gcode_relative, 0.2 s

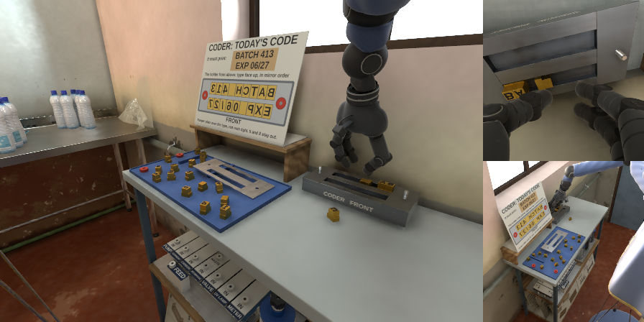R 900 -349 86, 37 7 -93, 14 98 13, 29, tips 0 -26 177, 15 25 178, -15 25 178. Base. Camera 313 -606 320, 58 73 -36, 78 -63 -2

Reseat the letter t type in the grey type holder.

G91 G1 X0.0 Y0.0 Z0.0 A0.0 B-0.2 C0.0 S28.7
